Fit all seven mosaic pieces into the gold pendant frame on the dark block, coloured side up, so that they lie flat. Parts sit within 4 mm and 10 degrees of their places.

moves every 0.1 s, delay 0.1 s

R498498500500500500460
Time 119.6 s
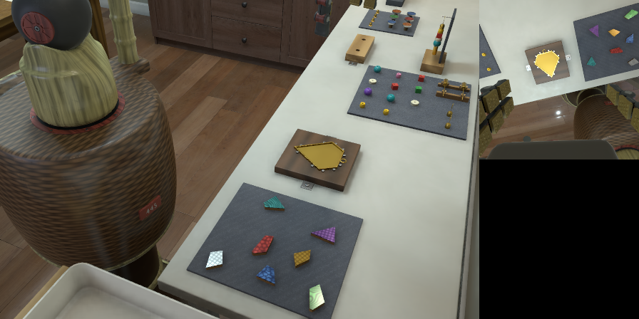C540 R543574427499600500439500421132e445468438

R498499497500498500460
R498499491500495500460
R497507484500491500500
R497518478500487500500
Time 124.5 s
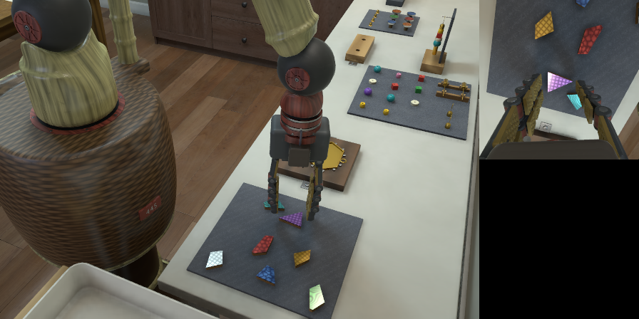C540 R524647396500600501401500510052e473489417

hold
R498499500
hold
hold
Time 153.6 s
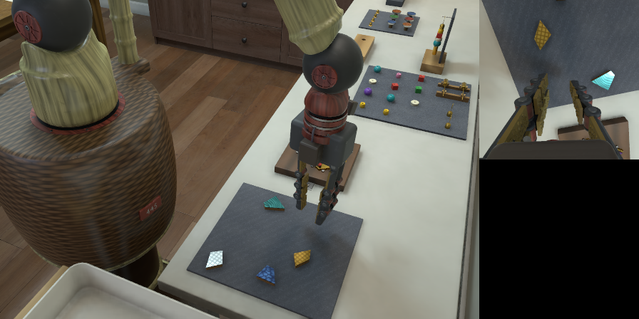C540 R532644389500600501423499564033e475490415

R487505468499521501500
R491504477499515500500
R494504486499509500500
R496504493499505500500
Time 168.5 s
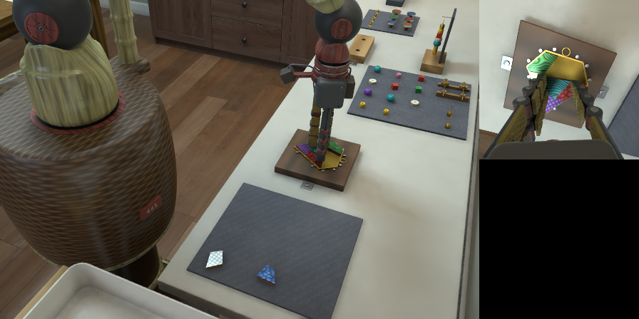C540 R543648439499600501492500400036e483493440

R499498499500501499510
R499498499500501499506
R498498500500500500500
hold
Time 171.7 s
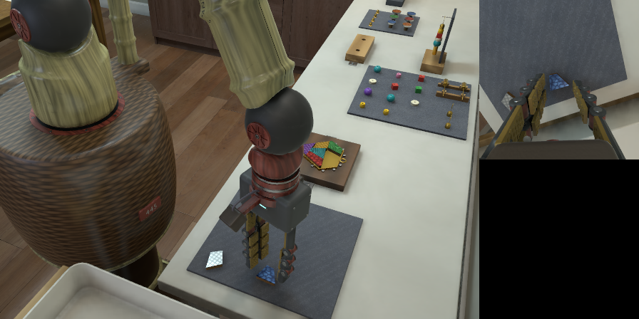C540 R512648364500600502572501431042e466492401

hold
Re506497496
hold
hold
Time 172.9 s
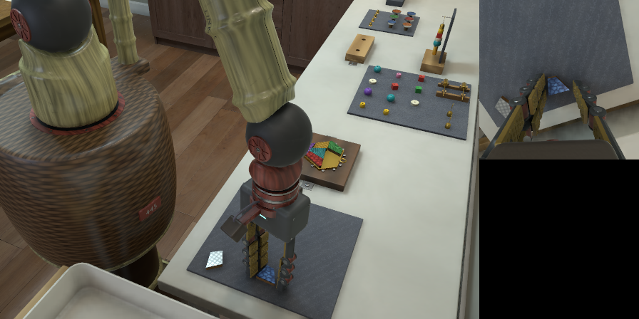C540 R512653364500600501572501431042e470494399

R499499500500500500486
hold
hold
R499498501
hold
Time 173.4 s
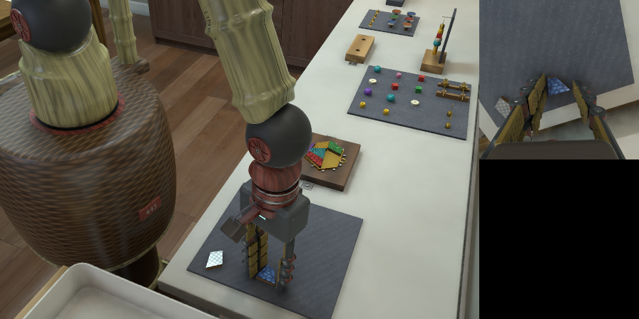C540 R512653364499600501572501431042e470494399

hold
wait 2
R499498500500500500494
hold
hold
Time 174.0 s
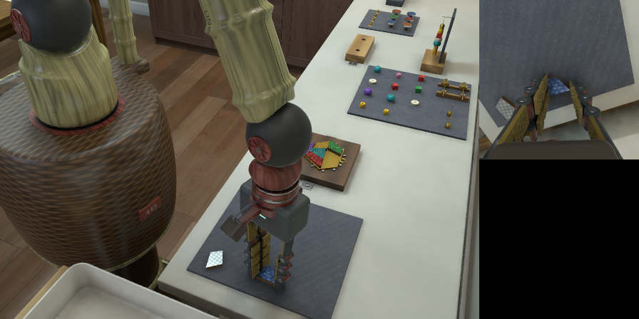C540 R512653364499600501572501431033e470494399

hold
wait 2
R499493500
R499487501500501499500
R503484508500505500500
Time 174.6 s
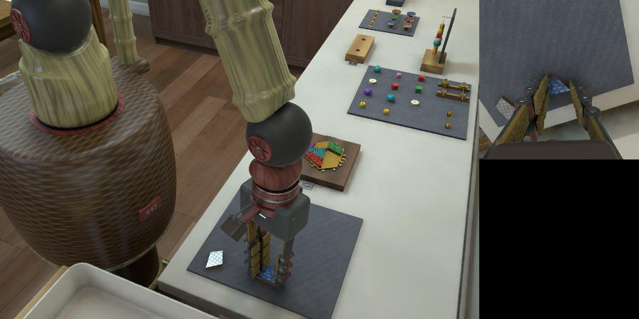C540 R512652364499600501572501431032e469494399

R507486517501510501500
R514489529501516502500
R519491538501522502500
R522492546500526502500
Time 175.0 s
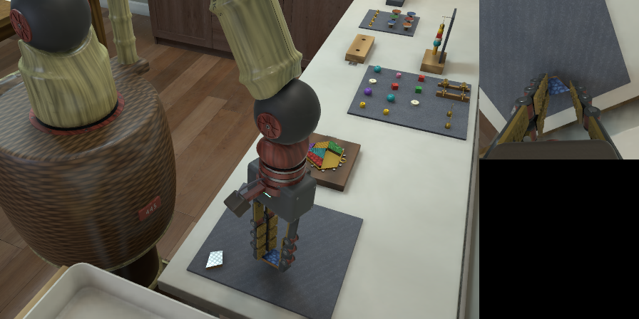C540 R515647370499600501562502422032e469491404

R525492550500529502500
R525493552501530502500e517499523
R525494552501531502500
R525495552501531502500
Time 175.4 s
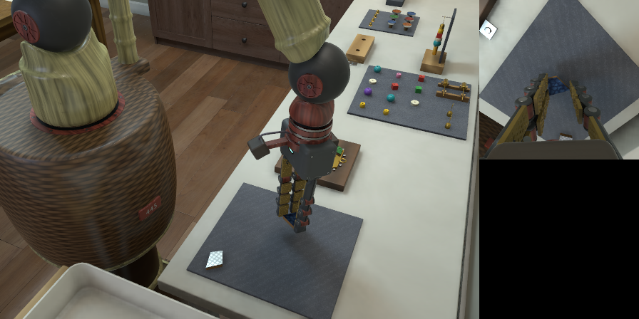C540 R526644390495600501527503404032e474489415

R525497552500531502500
R526498552500531502500
R525499551500530502500
R523500547499528502500
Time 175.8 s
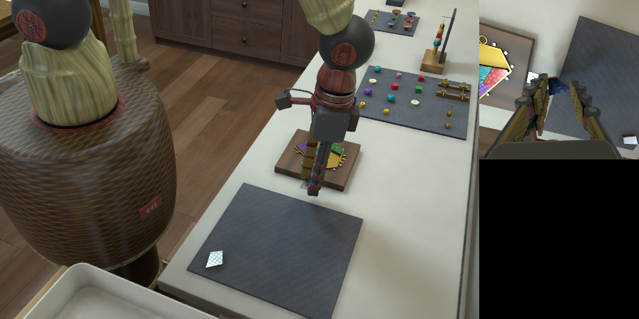C540 R537644411492600502484501401032e480490425

R519501540499524502500
R515502531500519501500
R510503521501513501500
R506502512501508500500
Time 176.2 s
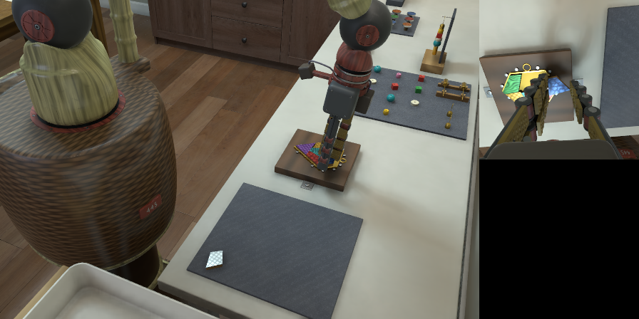C540 R545645428490599503451497413032e486493433

R502502506500504500500
R500500503
hold
hold
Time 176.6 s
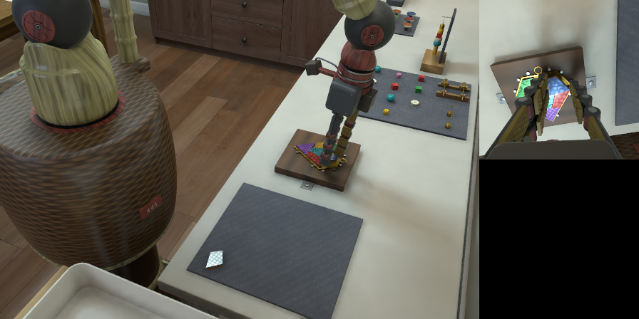C540 R547646431489599504445497417032e489495434

hold
R499499499
R499500499
R499501500
R499502500
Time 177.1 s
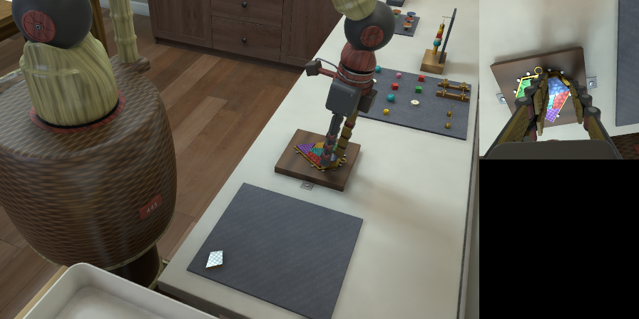C540 R547646431489599504445497417032e489495434

R499503500
R498503500
R498502500
hold
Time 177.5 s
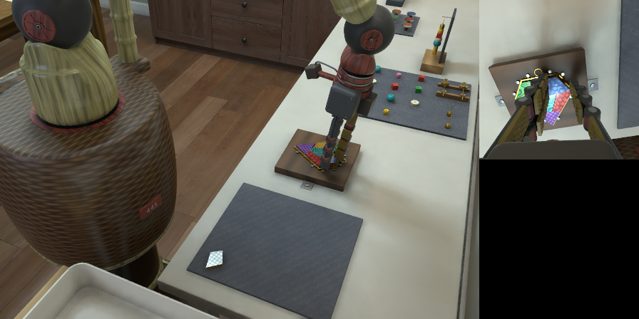C540 R547648431489599504445497417032e490496434

R498500499
hold
hold
hold
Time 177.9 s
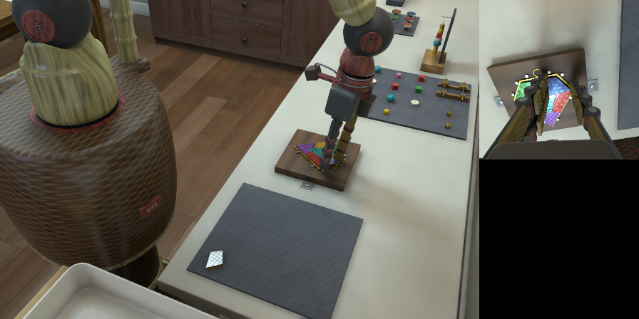C540 R547649431489599504445497417032e490496434

hold
R499498500500500500510
R499498500500500500506
hold
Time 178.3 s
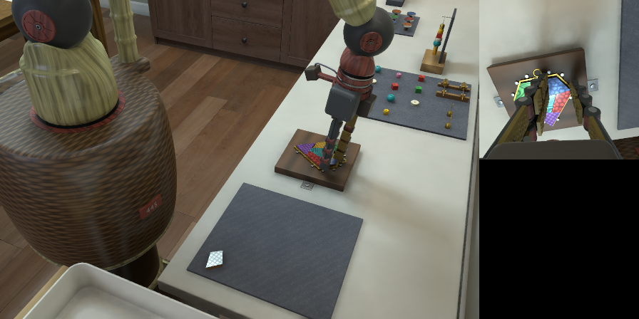C540 R547649431489599504445497417032e490496434

hold
hold
hold
hold
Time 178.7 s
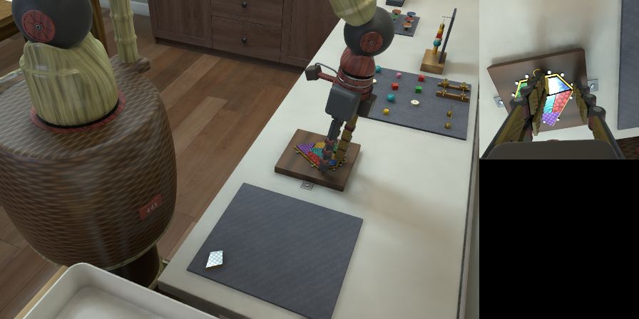C540 R547649431489599504445497417041e490496434

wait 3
R498493499
R497487498500499500500
R492485492501494499500
R484488485501486499496
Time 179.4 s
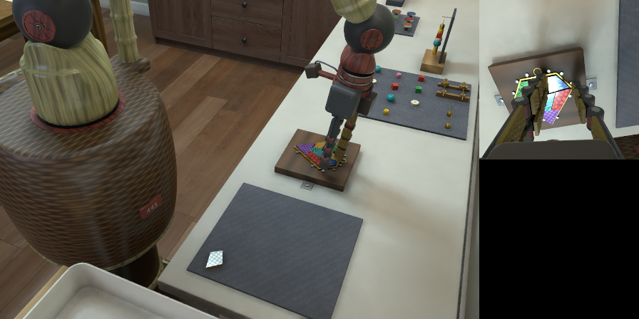C540 R547647431489599504445497416039e489495434

R475491475501477500500
R467494467501469500500
R461496460502463500500
R457497456502459499500
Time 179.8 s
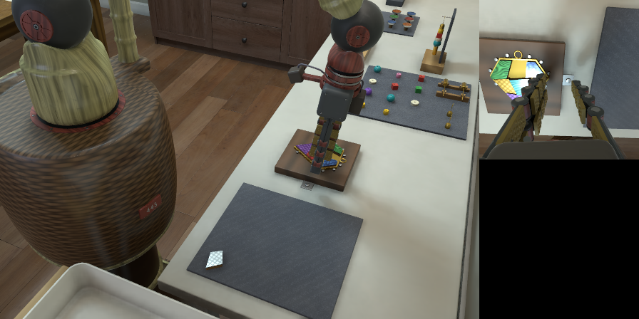C540 R538643422489599503472500404038e482491430

R455498454501457499500
R454499454501457499500
R455500455501457498500
R456501455501457498500
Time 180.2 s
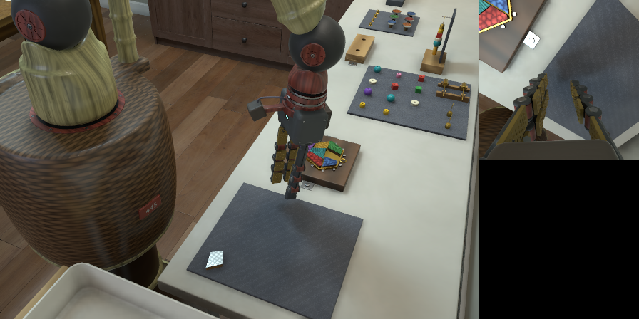C540 R520643404491600501531504405035e472486422

R456503455501458498500
R457503456501459498500
R460504459501462497500
R465505464501466497500
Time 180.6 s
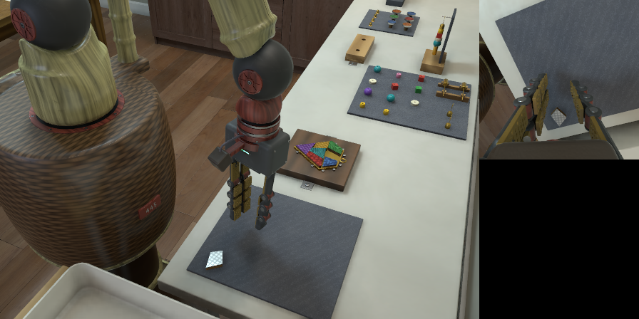C540 R503644386495600500579504439035e462484414

R472505472500474498500
R480505480500481499500
R488504488500488499500
R493503493500494500500
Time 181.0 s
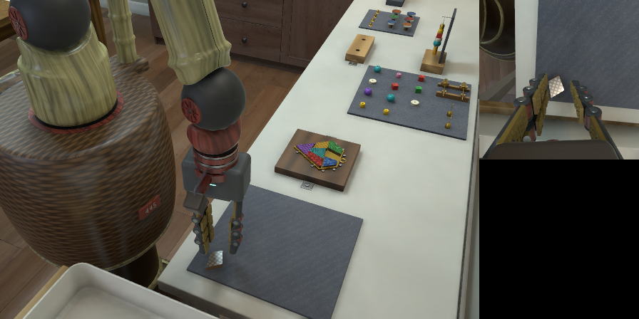C540 R491647374500600501597501474035e456484406

R497501497499498500500
hold
hold
hold
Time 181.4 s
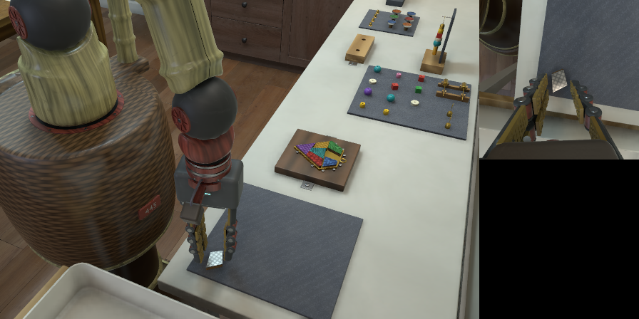C540 R490648372500600501598500480035e456485404

R500505500
R500511501
R499512501
R499506500
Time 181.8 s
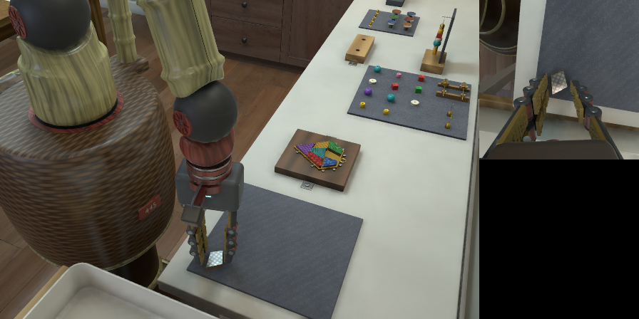C540 R490651372500600501598501479035e458487403

R499502500
hold
R499500501
R499499500500500500486
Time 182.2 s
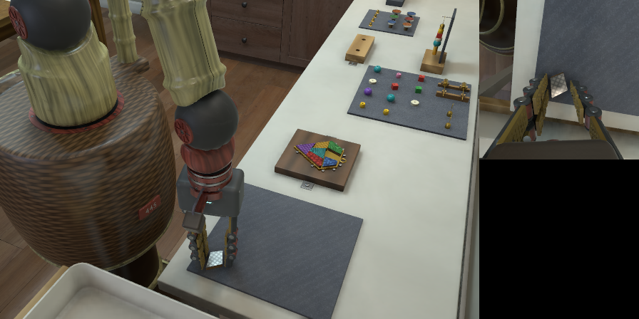C540 R490653372500600501598500479035e459488402

R499499500
hold
hold
hold
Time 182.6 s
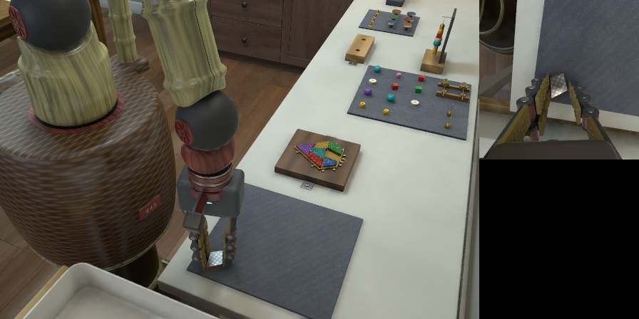C540 R490653372500600501598501479026e459488402

hold
hold
R499499500500500500494
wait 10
R499499501
hold
hold
R499493500
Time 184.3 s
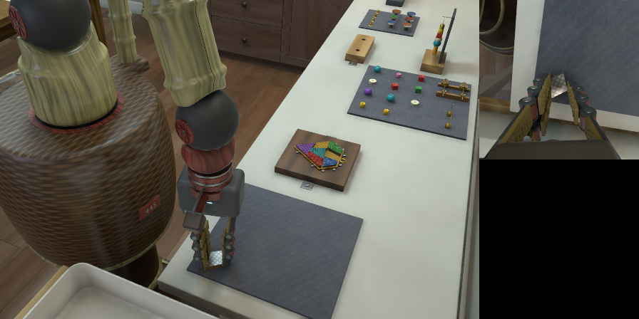C540 R490653372499600501598501479025e459488402

R500487502500501500500
R506485507500506500500
R512487515500513500500
R521490524500522500500
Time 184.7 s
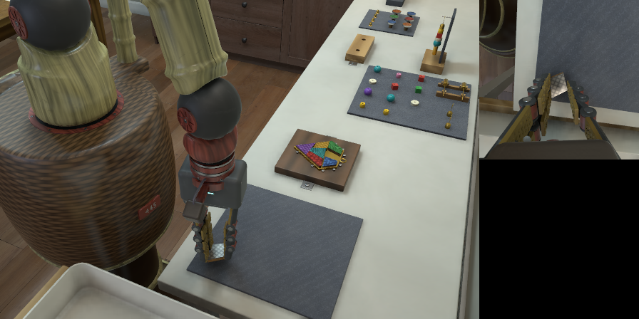C540 R491649374499600501597501474025e458486405

R528491532501530499500
R534492539501536499500
R537493542501539499500
R538494544501540499500
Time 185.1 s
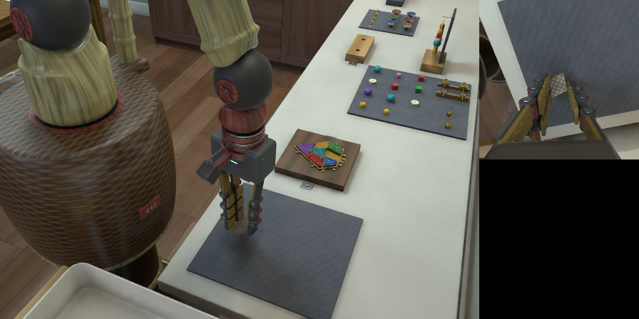C540 R504646388499600500576501435025e461484413

R539494544502541499500
R538495544502541499500
R538496544502542499500
R538497544501542499500
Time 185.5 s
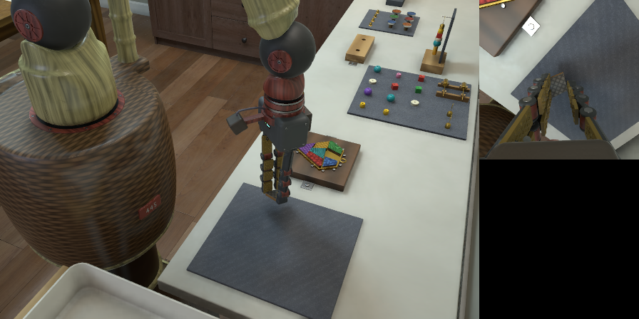C540 R518644403499600500535500406025e468484422

R539498544501541499500
R539499544501541499500
R538499543502541500500
R534500540502537500500
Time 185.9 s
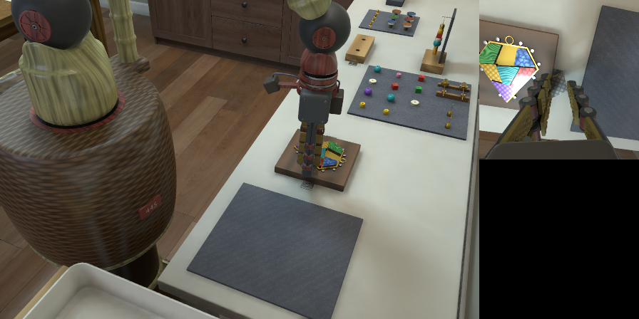C540 R536644423499600500470499404025e477487431

R529501534501532499500
R522503526501525499500
R515503518501518499500
R509502510501511499500
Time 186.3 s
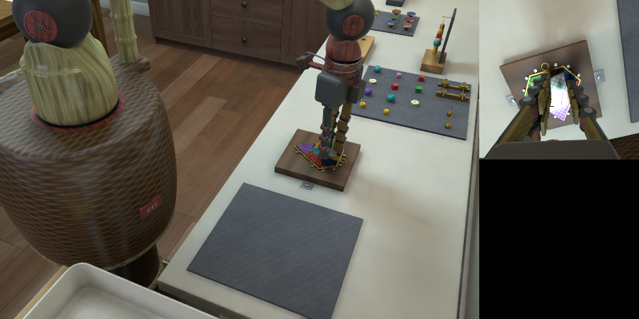C540 R548646436499600500434500425025e484491438

R504502505500506499500
hold
R499499501
hold
